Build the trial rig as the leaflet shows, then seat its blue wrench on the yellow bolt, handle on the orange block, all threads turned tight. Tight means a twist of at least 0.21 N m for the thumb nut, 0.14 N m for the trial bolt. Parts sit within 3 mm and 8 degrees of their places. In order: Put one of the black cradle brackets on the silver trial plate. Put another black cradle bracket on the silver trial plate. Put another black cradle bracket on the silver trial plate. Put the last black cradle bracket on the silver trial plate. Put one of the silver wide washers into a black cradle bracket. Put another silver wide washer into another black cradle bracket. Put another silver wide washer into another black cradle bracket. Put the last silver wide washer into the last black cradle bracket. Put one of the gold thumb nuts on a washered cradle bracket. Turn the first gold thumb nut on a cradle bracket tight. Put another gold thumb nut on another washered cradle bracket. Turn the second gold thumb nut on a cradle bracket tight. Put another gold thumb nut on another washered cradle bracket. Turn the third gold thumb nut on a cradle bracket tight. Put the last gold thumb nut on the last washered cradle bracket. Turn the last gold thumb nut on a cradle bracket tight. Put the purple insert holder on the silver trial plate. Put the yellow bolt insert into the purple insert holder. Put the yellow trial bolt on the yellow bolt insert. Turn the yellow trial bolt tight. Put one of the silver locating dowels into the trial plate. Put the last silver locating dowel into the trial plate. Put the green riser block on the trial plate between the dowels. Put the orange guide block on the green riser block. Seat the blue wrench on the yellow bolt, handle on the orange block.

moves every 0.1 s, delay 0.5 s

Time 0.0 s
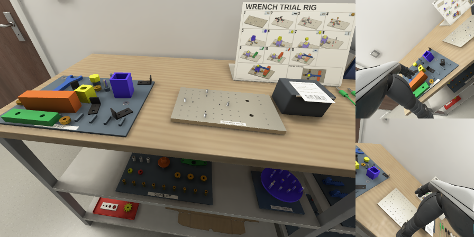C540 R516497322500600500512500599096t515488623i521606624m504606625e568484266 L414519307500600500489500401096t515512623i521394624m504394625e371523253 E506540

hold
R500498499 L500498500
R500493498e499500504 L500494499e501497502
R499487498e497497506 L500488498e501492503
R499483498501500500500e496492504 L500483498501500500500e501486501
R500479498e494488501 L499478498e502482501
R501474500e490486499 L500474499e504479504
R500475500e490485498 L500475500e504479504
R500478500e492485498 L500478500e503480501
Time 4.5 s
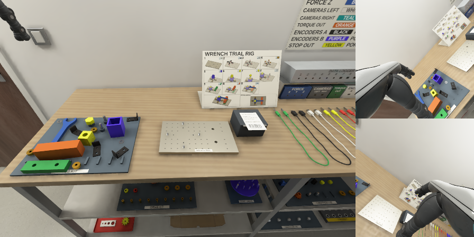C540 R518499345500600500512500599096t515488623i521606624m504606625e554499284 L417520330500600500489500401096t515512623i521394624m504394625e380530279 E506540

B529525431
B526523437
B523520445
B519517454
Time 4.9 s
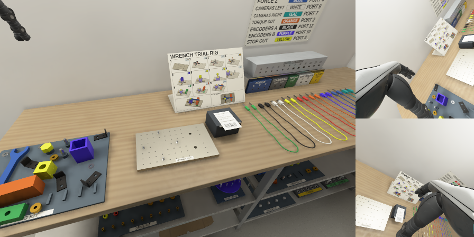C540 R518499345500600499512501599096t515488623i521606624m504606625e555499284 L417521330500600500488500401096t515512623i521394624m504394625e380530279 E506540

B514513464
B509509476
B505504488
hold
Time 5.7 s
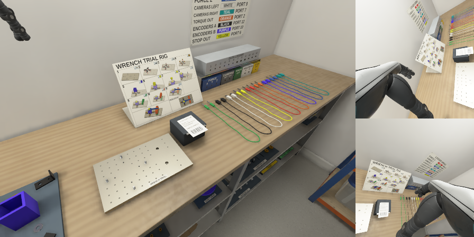C540 R518499345500600499512501599096t515488623i521606624m504606625e555499284 L417521330500600500489500401096t515512623i521394624m504394625e380530278 E506540

hold
hold
R501500500500499500500
R506503500501495500500
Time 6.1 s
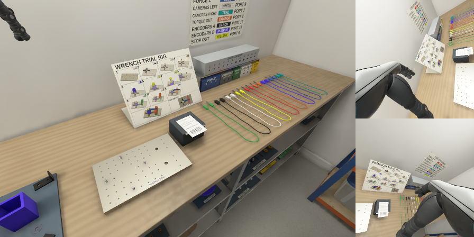C540 R518499345500600499512501599096t515488623i521606624m504606625e554499284 L417520330500600500489500401096t515512623i521394624m504394625e380530279 E506540

R513507499502490501500e533510507
R523513498504483501500e552515508
R529517497505477501500e562519504
R534520497505473502500e563525500
R536521497505471502500e558532497
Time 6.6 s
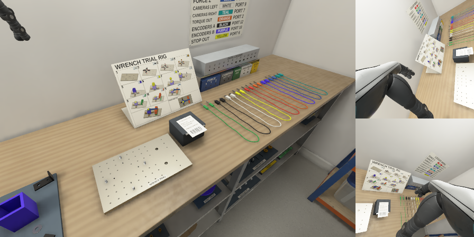C540 R519499345500600500508500600096t515488623i521606624m504606625e557500285 L417521330500600500489500401096t515512623i521394624m504394625e380530279 E506540

R537521497506470503500
R536520497506471503500
R533519497505474503500
R528516498503477502500
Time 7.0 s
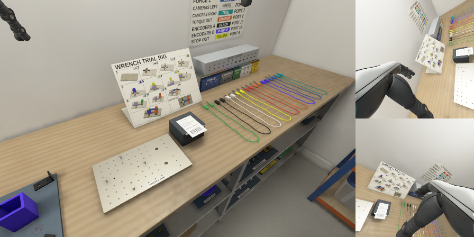C540 R530506344498600507478493597096t515488623i521606624m504606625e581508287 L417521330500600500488500401096t515512623i521394624m504394625e380530279 E506540

R521512499502483502500
R514507500502489502500
R506503500
R502501500
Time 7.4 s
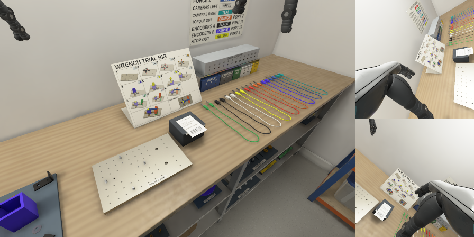C540 R545514343490599513441483579096t515488623i521606624m504606625e599523284 L417520330500600500488500401096t515512623i521394624m504394625e380530279 E506540

hold
hold
hold
Re505490493
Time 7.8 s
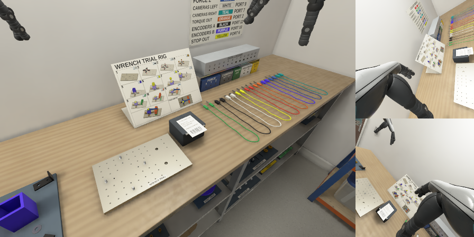C540 R551518343485598514428479566096t515488623i521606624m504606625e603529283 L417520330500600500489500401096t515512623i521394624m504394625e380530279 E506540

R499500500500499499500e511483487 Le500500499
Re516474480
Re513477482
Re509482485
Re507482486
Re506482485
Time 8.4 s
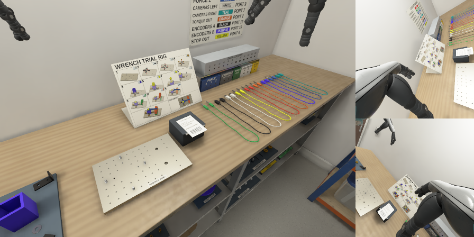C540 R551518342486598514428480566096t515488623i521606624m504606625e605526281 L417520330500600500488500401096t515512623i521394624m504394625e380529278 E506540

Re504480485
Re502480486
Re501482487
Re499480487
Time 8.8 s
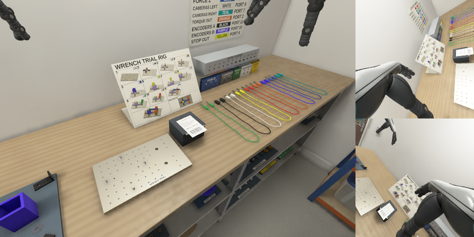C540 R551518343486598514428480566096t515488623i521606624m504606625e609517274 L417520330500600500489500401096t515512623i521394624m504394625e380529278 E506540

Re498481487
Re496481488
Re496484490
hold
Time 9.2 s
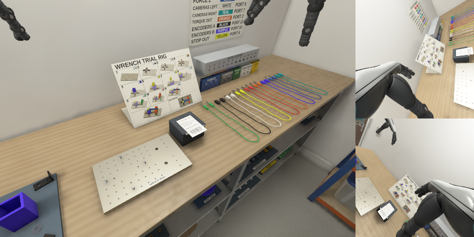C540 R551518343486598514428480566096t515488623i521606624m504606625e610509268 L417520330500600500489500401096t515512623i521394624m504394625e380529278 E506540

hold
R500501500
hold
hold
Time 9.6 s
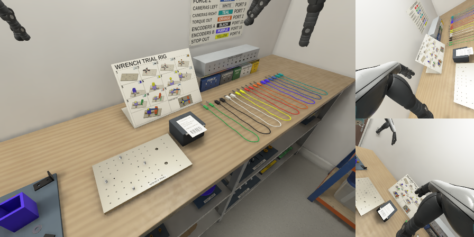C540 R551518343486598514428480566096t515488623i521606624m504606625e609501263 L417520330500600500489500401096t515512623i521394624m504394625e380529278 E506540

R508507499499504500500
R517516499497509499500
R528525499496515497500
R535531498495520496500e513500481
R537533497494526497500
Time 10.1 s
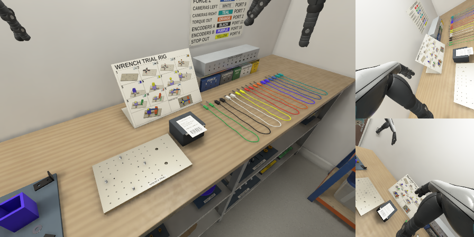C540 R551518343486598514428480566096t515488623i521606624m504606625e609501263 L417521330500600500489500401096t515512623i521394624m504394625e380529278 E506540

R536533498494529497500e512503484
R534531498494531498500e511507491
R530528499494531498500e508507495
R525523499495528498500e505508500
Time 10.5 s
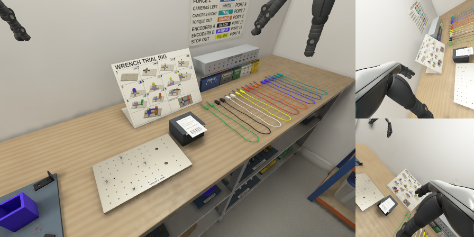C540 R560526342490599511439485578096t515488623i521606624m504606625e614502257 L417521330500600500489500401096t515512623i521394624m504394625e380530278 E506540

R519517500497524499500
R514512500498518499500
R509508499498512499500
R504505499499506500500
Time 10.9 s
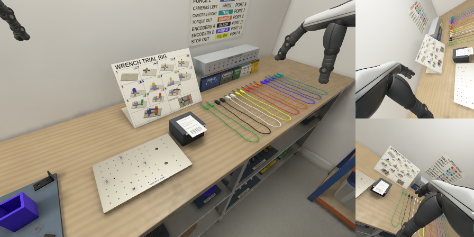C540 R575540341497600505477495597096t515488623i521606624m504606625e618504253 L417520330500600500489500401096t515512623i521394624m504394625e380529278 E506540

hold
hold
hold
E508502
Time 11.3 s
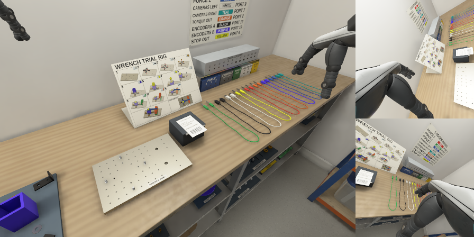C540 R583546340500600501509499600096t515488623i521606624m504606625e619505253 L417520330500600500489500401096t515512623i521394624m504394625e380529278 E506540

E532507
E565515
E597522
E617527
E620528
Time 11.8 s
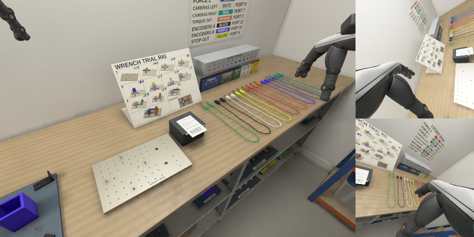C540 R584547340499600500512500599096t515488623i521606624m504606625e619505253 L417520330500600500488500401096t515512623i521394624m504394625e380529278 E506540

E605524
E575517
hold
hold
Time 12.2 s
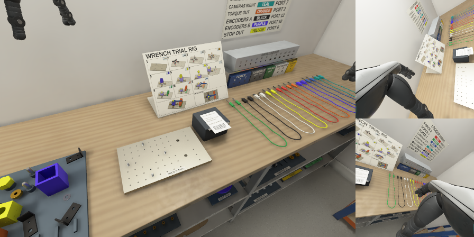C544 R612546312500600500540500592096t515488623i521606624m504606625e621503219 L449519351500600500461500408096t515512623i521394624m504394625e399528311 E523544

hold
hold
hold
hold
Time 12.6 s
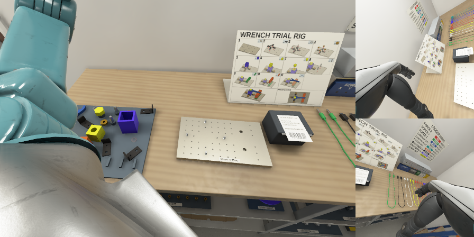C549 R637544260500600501574500567096t515488623i521606624m504606625e606501171 L504517362500600500426500433096t515512623i521394624m504394625e442526347 E548549

hold
L492508500500495500500t500495501i500505501m500506500
L483515501500490500500t500489501i500511501m500511500
L477520502501488499500t500489501i500512501m500512500
L475522501501487499500t500488500i500512500m500512500
L474523501500486500500t500488500i500511500m500512500
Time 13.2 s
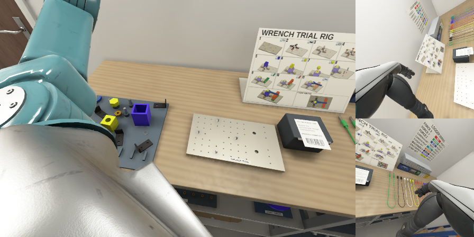C550 R638544255500600501577500564096t515488623i521606624m504606625e603501167 L509517362500600500424500436096t515512623i521394624m504394625e447526350 E550550

L474522501500485500500t500488500i500511500m500512500
L475522501501486500500t500487500i500511500m500512500
L474523501501486500500t500489500i500511500m500512500
L474523502500486499500t500490500i500512500m500512500
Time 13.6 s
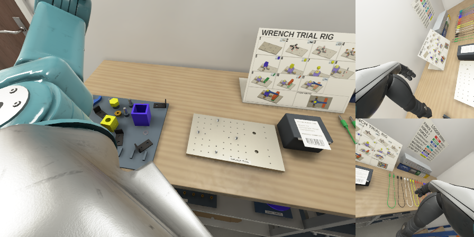C550 R638544255500600501577500564096t515488623i521606624m504606625e603501167 L502524363501600501433501426080t515501624i521406626m504405625e435530347 E550550

L474522502500486499500t500491500i500513500m500512500
L475522501501486500500t500491500i500506500m500505500
L475523501501486500500t500491500i500506500m500505500
L474523501500486500500t500496500m500504500e478502477
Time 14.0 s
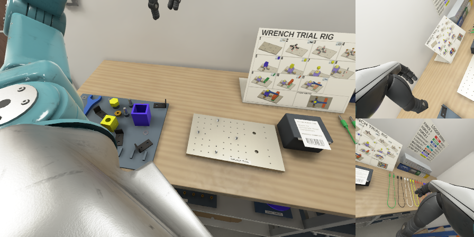C550 R638544255500600501577500564096t515488623i521606624m504606625e603501167 L491533363501600502450502413051t515486624i521420626m504420625e421533340 E550550

L474522502501485500500t500500499i500502500m500501500e479502477
L475522502501485500500t500495498i500505498m500503499
L475523501501486500500t500498500i500501500m500501500
L474523501501486500500
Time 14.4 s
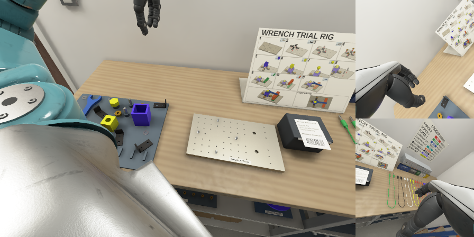C550 R638544255500600501577500564096t515488623i521606624m504606625e603501167 L480543364501600503470504405028t515475625i521433626m504432625e408533329 E550550

L474523501501486500500i500498501
L475523502500486501500i500499500
L475523502500486501500
L475523501501486500500
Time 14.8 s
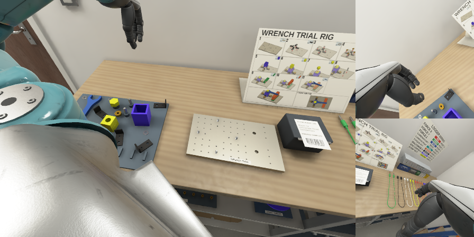C550 R638544255500600501577500564096t515488623i521606624m504606625e603501167 L469553365501600504491504401019t515471623i521438625m504435625e400533319 E550550

L474522501501486500500e492501483
L474522501501485500500
L475522502501485501500
L475523502501486501500
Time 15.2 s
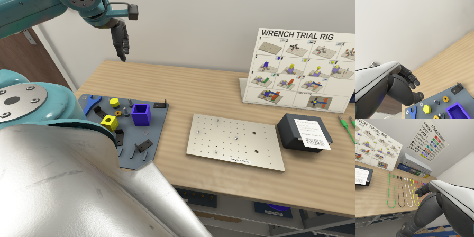C550 R638544255500600501577500564096t515488623i521606624m504606625e603501167 L458563365499600505512505401020t515471624i521436626m504436625e394532310 E550550

L475523501501486501500
L474523501501486500500
L474522502501486500500
L474522502501486501500
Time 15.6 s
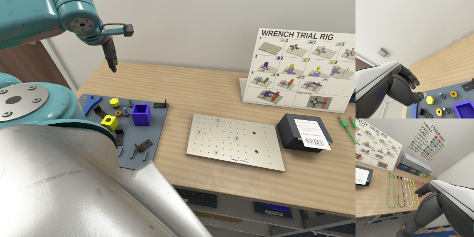C550 R638544255500600501577500564096t515488623i521606624m504606625e603501167 L447573366498600506533506406020t515470624i521436625m504436625e392532304 E550550

L475523501501486501500e500503499
L475523501501486501500e500505500
L476523502500486501500
L478525502500487501500
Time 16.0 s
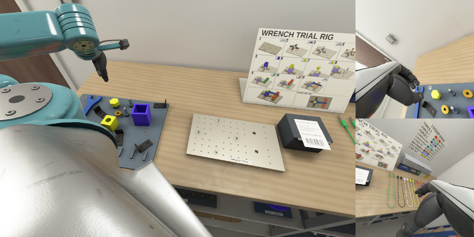C550 R638544255500600501577500564096t515488623i521606624m504606625e603501167 L436583367496600507552508415020t515470624i521436625m504436625e390531300 E550550

L480527501501489500500
L485529501501492500500
L490531501500494501500
L495528500
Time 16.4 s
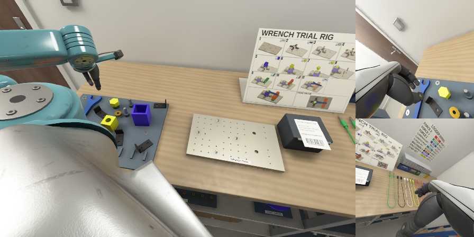C550 R638544255500600501577500564096t515488623i521606624m504606625e603501167 L425593367494600507568509427020t515470624i521436625m504436625e390532300 E550550

L499522500500499500500
L500512500
hold
hold
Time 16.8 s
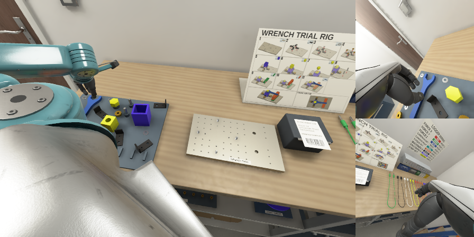C550 R638544255500600501577500564096t515488623i521606624m504606625e603501167 L418605368493600506578510438020t515470624i521436625m504436625e391533303 E550550

hold
L500506499
L500512498e501504503
L500515498e502507504
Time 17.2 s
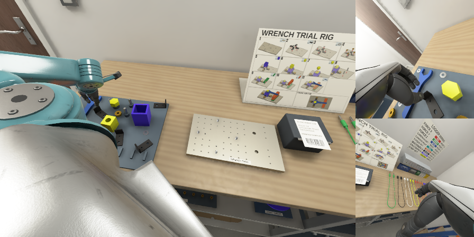C550 R638544255500600501577500564096t515488623i521606624m504606625e603501167 L417613368492600506579510440020t515470624i521436625m504436625e392534306 E550550

L500515499
L501514500
L501511500
L499506500
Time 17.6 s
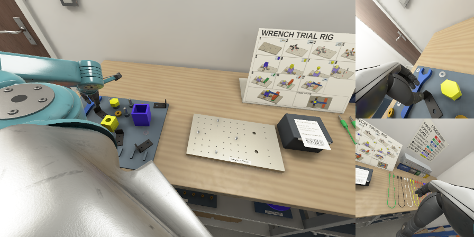C550 R638544255500600501577500564096t515488623i521606624m504606625e603501167 L417615367492600506579510440020t515470624i521436625m504436625e392535306 E550550

L499502500
hold
hold
Lt500497500i500503500m500503500
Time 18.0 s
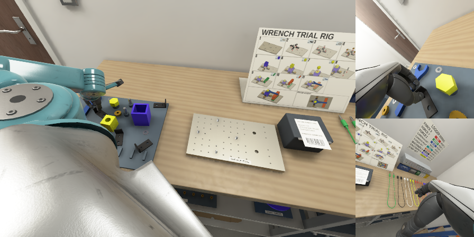C550 R638543255500600501577500564096t515488623i521606624m504606625e603501167 L417620367492600506579510440020t515470624i521436625m504436625e393536309 E550550

Lt500495500i500505500m500505500
Li500505500m500505500
Lt500495500i500506500m500505500
Lt500496500i500506500m500505500
Lt500496500i500506500m500505500
Lt500496500i500506500m500506500
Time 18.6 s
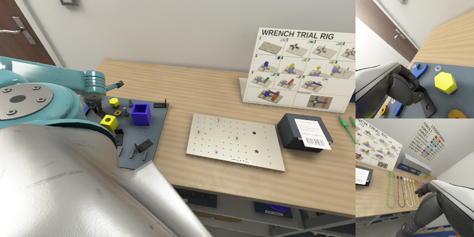C550 R638543255500600501577500564096t515488623i521606624m504606625e603501167 L417621367492600506579510440017t515469624i521437626m504437626e393536309 E550550

Lt500495500m500505500
Lt500495498i500504498m500502499
Lt501489495i499508496m500502497
Lt501484493i499510494m500504496
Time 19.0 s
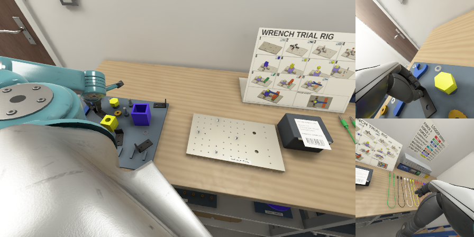C550 R638543255500600501577500564096t515488623i521606624m504606625e603501167 L417621367492600506579510440005t515464624i521444626m504444626e393536309 E550550

Li499510495
Li499510496m500505498
hold
hold
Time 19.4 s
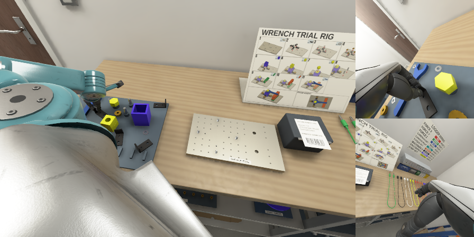C550 R638543255500600501577500564096t515488623i521606624m504606625e603501167 L417621367492600506579510440001t515463625i521447626m504446626e393536309 E550550

Lt503486495i499509497
hold
hold
hold
